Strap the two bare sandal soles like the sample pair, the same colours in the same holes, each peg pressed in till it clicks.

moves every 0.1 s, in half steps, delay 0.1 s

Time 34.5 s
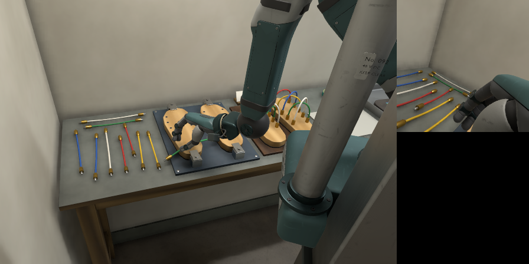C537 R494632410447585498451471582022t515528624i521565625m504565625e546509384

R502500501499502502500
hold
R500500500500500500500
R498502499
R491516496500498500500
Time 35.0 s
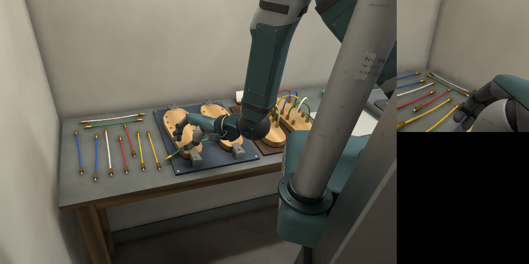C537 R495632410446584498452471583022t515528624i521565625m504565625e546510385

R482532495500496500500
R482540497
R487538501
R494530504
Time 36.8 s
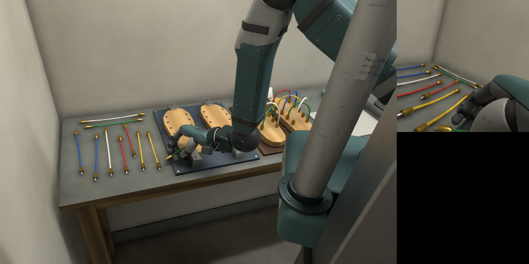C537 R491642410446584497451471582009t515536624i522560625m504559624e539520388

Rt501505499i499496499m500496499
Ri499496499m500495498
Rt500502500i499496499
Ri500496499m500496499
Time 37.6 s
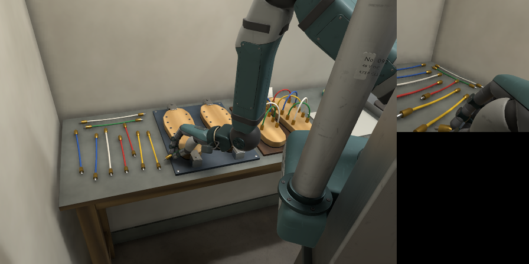C537 R491641410447585497450472582000t515539625i521553624m504553623e540519387

R509430504494502489500i499495498
R517412506493502484500i499497499
R526402510495502481500
R533398515494500476500i500496499
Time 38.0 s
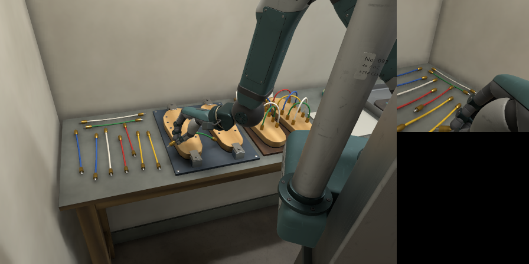C537 R494626411454589493449480584000t515539625i521551623m505553623e550504381

R536398518495498474500
R537414525499494470500i500495498
R534444534504488467500
R530470544507482466500
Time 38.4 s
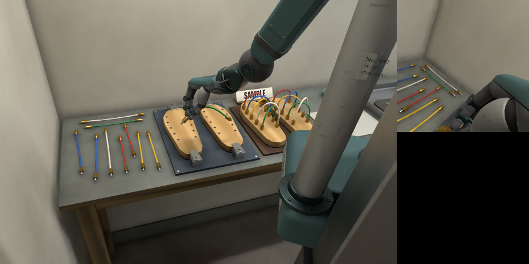C537 R502607415472596491444492583000t515539625i521550623m505553623e571487370

R525486546508480467500i499496498
R525494546508478469500
R528500545509476471500
R528504545512474475500
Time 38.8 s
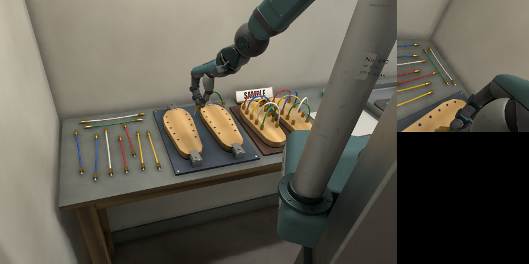C537 R508605424496600494432502573000t515539625i521550623m505553623e576486369

R530510546515472478500
R530514544519470479500
R529518541520470482500
R528520539521470484500
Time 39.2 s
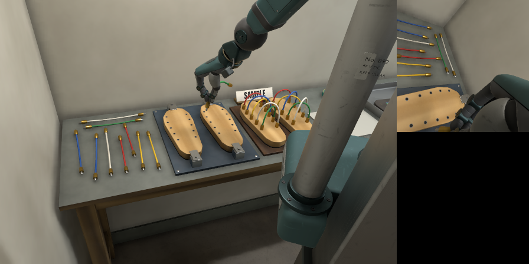C537 R514607433512599506419506558000t515539625i521550623m505553623e575487373

R530522539521470484500
R528536539520476486500
R523558535518482492500
R515572527512490496500
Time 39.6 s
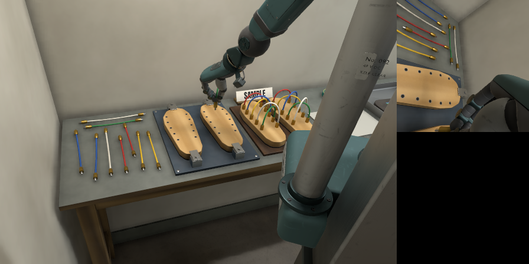C537 R520613441519595523410508543000t515538625i521550623m505553623e573490378

R510572519509496499500i500495498
R505562508506500502500
R503548503
R502530501i500496498
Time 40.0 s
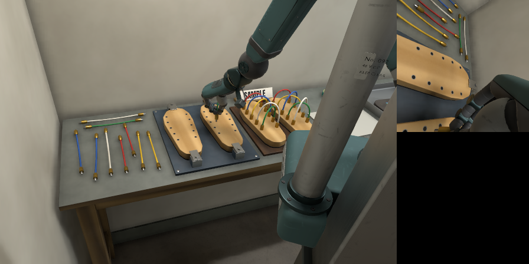C537 R522627445519594529409506541000t515538625i521549623m505553623e567497388

R500514500i499497498
Ri499498499
Ri499499499
Ri499499500
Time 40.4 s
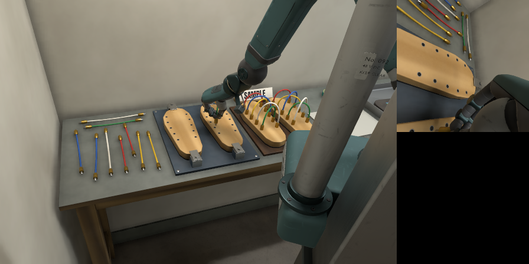C537 R522630445519594529409506541000t515538625i521549622m505553623e565499391

hold
Ri501500500
Ri501500500
hold
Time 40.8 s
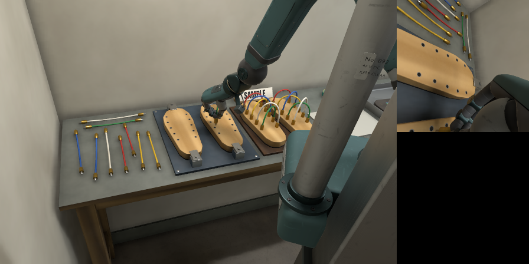C537 R522630445519594529409506541000t515538625i521549623m505553623e565499390

Ri501501500
hold
Ri500502501
hold
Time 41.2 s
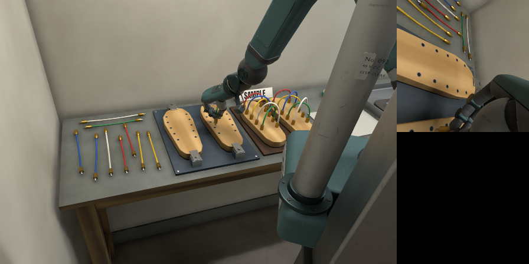C537 R522630445519594529409506541000t515538625i522550622m505553623e565499390

Ri499500500
hold
Ri499499499
Ri499498499
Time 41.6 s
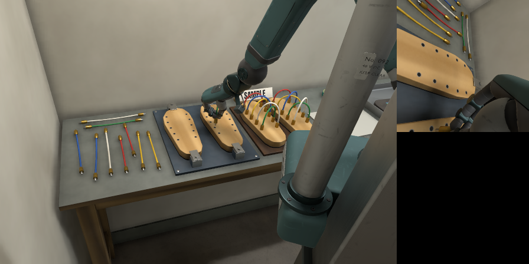C537 R522630445519594529409506541000t515539625i521550623m505553623e565499390

Ri500497499
hold
hold
hold
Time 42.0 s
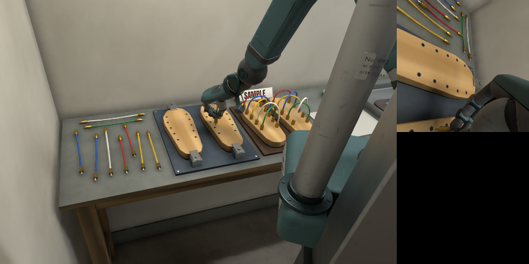C537 R522630445519594529409506541000t515538625i521550623m505553623e565499390

hold
hold
hold
hold
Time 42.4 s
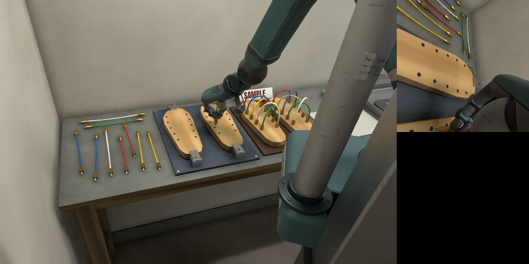C537 R522630445519594529409506541000t515538625i521550623m505553623e565499390

hold
hold
hold
hold
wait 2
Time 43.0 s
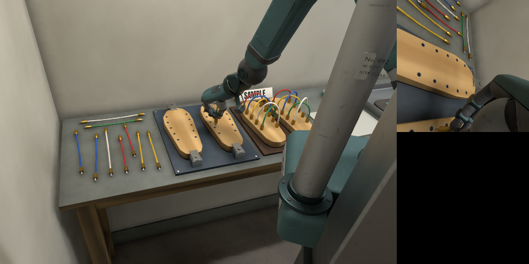C537 R522630445519594529409506541000t515538625i521550623m505553623e565499390

hold
hold
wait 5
R499502497
R497504497500498500500
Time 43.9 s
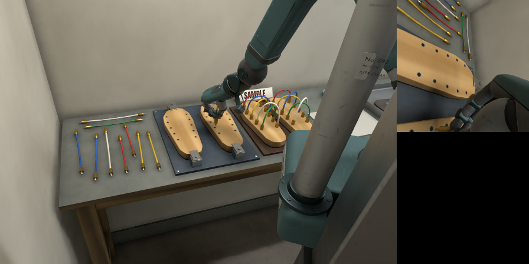C537 R522630445519594529409506541000t515538625i521550623m505553623e565499390

R497508497
R498510499
R500510500
R502510501
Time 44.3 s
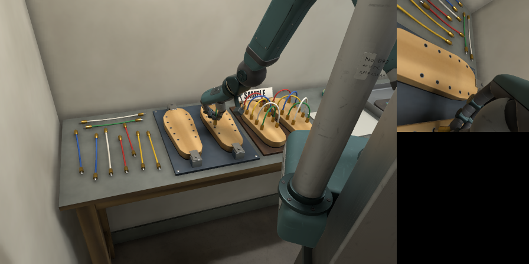C537 R521632444519594529409506540000t515538625i521550623m505553623e564500391

R501508498497506503500
R502508494492512505500
R503506493488518508500
R503506493486524509500
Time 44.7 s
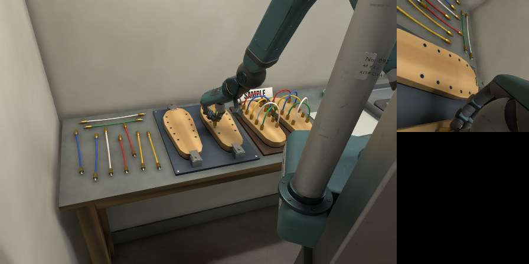C537 R521633444518595526410505544000t515538625i521550623m505553623e563501392

R502508494485524511500t502505498
R503506497488524510500
R503504499489522511500t502503499
R502504501489522511500i499498500
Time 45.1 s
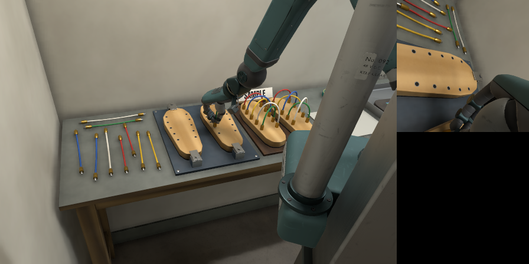C537 R521633443514598515418503558000t515538624i521550623m505552622e564501392

R504504501489522511500
R504504501491522512500
R504504501491522512500i500499499
R504504501491520512500i501502500
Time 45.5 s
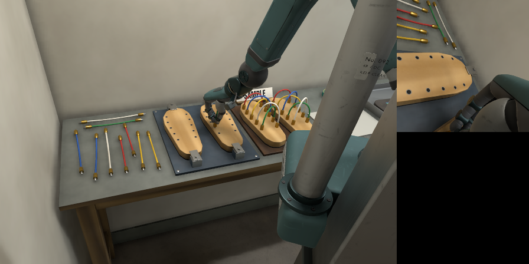C537 R521633443507600507428501569000t515538624i520549623m505551622e564501392

R504504501495514507500
hold
Ri500499500
R501502498i500499500
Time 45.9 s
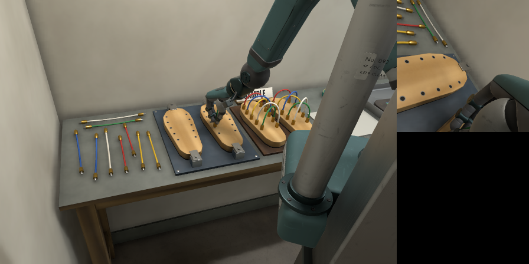C537 R521633443502600502435500576000t516538624i521551623m505551622e565501393

hold
R501506498
R501508496
R501512496
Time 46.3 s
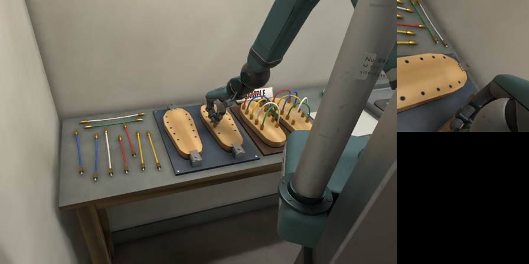C537 R521633443502600502435499576000t516539624i521550623m505551622e565501393

R501512496t500505499i499499499
R503512499i499498499m499498501
Rm500497500
Rt499506499
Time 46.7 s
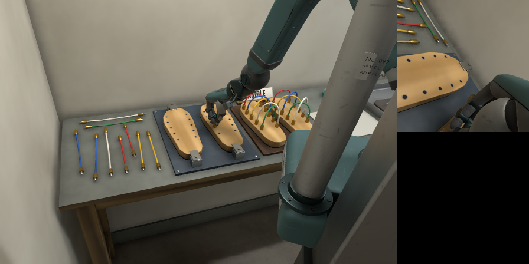C537 R521634443502600503435499576000t516539624i521552623m504551622e564502393

Rt499507499i500497499
R501506498t499507498
hold
R501508498
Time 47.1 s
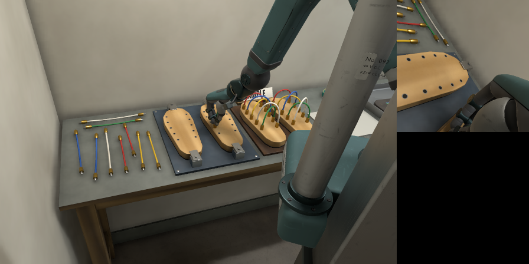C537 R521635443502600503435499576000t516541625i521552624m504550623e564502394

R501512498
R501516496
R503518497
R503520497498500499500
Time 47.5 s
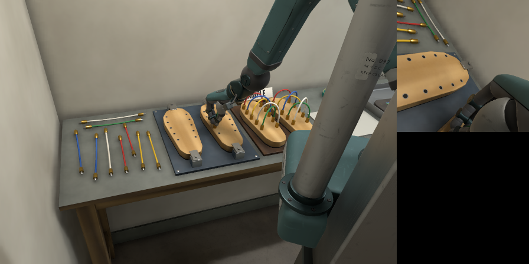C537 R521635443502600503435499576000t516540624i521552624m504550622e564502394

R503522497t498502499
hold
Rt498501499
Ri500498499
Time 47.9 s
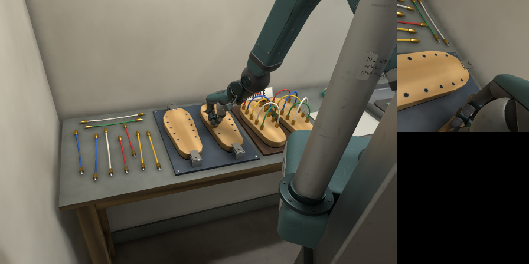C537 R521636443502600503435499576000t516540624i521553624m505549621e564503394

R501514496t499499500i500504501m500502504
R501506498
R500498500t499499500
R497496501i500503501m500500503
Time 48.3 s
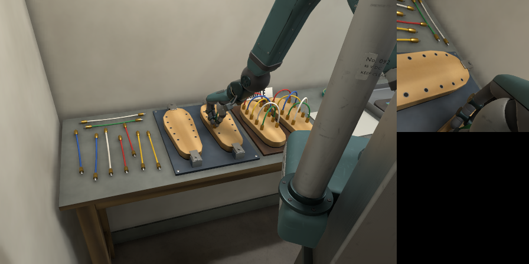C537 R522636443502600503435499576000t516539624i521555624m505547622e564502394

R497494501m500499502
R498492499t500503499i500499500m500503501
R498492499t500505499i500497499m500503500
hold
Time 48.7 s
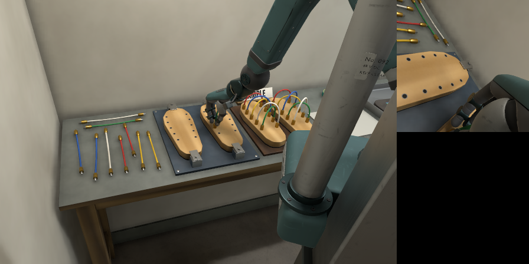C537 R521635443502600502435500576000t516538624i521557625m505547625e564502393

hold
hold
hold
hold
